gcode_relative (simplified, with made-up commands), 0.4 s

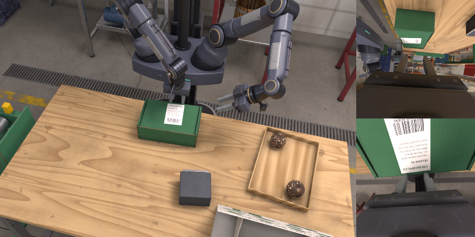R 355 44 107, -14 0 -99, 1 -100 0, 43. L 449 237 223, 0 -82 -58, 100 0 0, 40. Base. Camera 1391 218 1246, -63 -10 -77, -18 98 2

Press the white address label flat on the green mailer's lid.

T1 G91 G1 X4.0 Y0.1 Z0.1
